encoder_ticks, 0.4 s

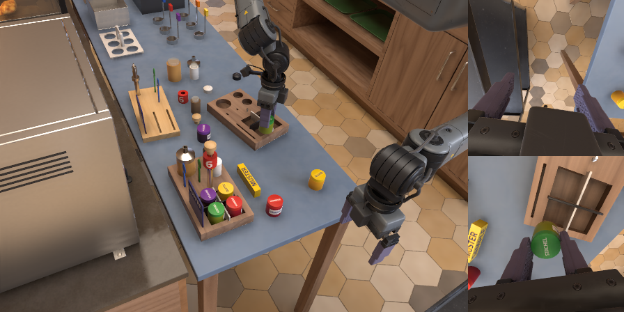R joints 46 46 -100 117 -62 -45 17, 228 -186 108, 0 0 -100, -71 -71 0, 42. L joints -29 -5 11 129 4 -99 -15, 254 298 179, 0 0 -100, 0 -100 0, 94. Torso joints 628. Base. Camera 698 592 851, -30 -64 -71, -92 38 5
2577,2568,908,3376,1345,1539,2243,42,1715,1987,2168,3515,2088,919,1874,94,628,0,0,2048

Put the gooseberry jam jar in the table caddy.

2543,2641,931,3384,1398,1543,2420,32,1715,1988,2167,3514,2088,919,1876,94,628,0,0,2048
